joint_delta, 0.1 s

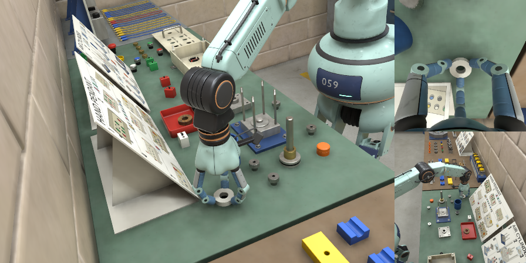R joints -4 66 46 0 64 -32, 679 48 18, 0 0 -100, 80 59 0, 38, tips 0 -26 146, 24 14 146, -24 14 146. Torso joints 313. Base. Camera 1046 455 546, -52 -65 -55, -71 69 -15

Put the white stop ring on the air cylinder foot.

R503443570500486497485t500510497i488493496m513493495 B500500500
